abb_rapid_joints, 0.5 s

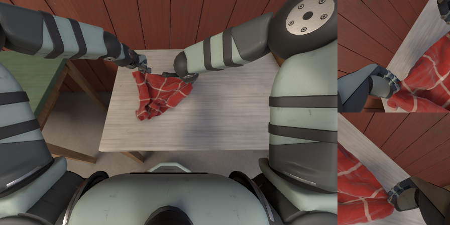R joints 133 0 41 106 54 5 29, 534 -88 937, 5 -1 -100, 93 -36 5, 0, tips 14 39 102, 18 49 105, 3 47 104, -10 44 102. L joints 138 14 29 105 24 4 -17, 575 120 966, 6 -1 -100, -98 20 -6, 0, tips 13 -37 103, 18 -48 105, 3 -47 104, -10 -43 103. Torso joints 698. Base. Head 0 62. Camera 119 0 1412, 47 0 -88, 0 -100 0
T_ROB_R: MoveAbsJ [132.6,-0.2,41.4,106.0,54.5,4.8,29.3], vmax, fine, tool0;
T_ROB_R: g_MoveTo 0.0;
T_ROB_R: Set_thumb [13.7,38.5,101.6];
T_ROB_R: Set_index [18.0,48.7,104.8];
T_ROB_R: Set_middle [3.0,46.6,103.6];
T_ROB_R: Set_ring [-10.4,44.5,102.4];
T_ROB_L: MoveAbsJ [137.6,14.4,29.0,104.7,23.6,4.3,-16.9], vmax, fine, tool0;
T_ROB_L: g_MoveTo 0.0;
T_ROB_L: Set_thumb [13.3,-37.3,102.6];
T_ROB_L: Set_index [17.9,-48.1,105.2];
T_ROB_L: Set_middle [3.1,-46.7,104.4];
T_ROB_L: Set_ring [-10.3,-42.7,102.7];
Set_torso [698.4];
Set_base [0.0,0.0,0.0];
Set_head [0.0,62.0];

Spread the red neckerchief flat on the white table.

T_ROB_R: MoveAbsJ [139.9,7.3,39.7,107.7,46.9,6.0,12.3], vmax, fine, tool0;
T_ROB_R: Set_thumb [14.8,46.8,97.7];
T_ROB_R: Set_index [17.2,40.0,101.6];
T_ROB_R: Set_middle [3.2,45.4,103.1];
T_ROB_R: Set_ring [-10.4,45.0,102.4];
T_ROB_L: MoveAbsJ [143.3,16.1,31.0,107.4,26.3,4.1,-15.3], vmax, fine, tool0;
T_ROB_L: Set_thumb [14.6,-48.3,97.7];
T_ROB_L: Set_index [17.1,-38.2,101.2];
T_ROB_L: Set_middle [3.4,-43.0,102.6];
T_ROB_L: Set_ring [-10.3,-42.4,102.6];
Set_torso [697.5];
Set_base [0.0,-0.2,0.0];
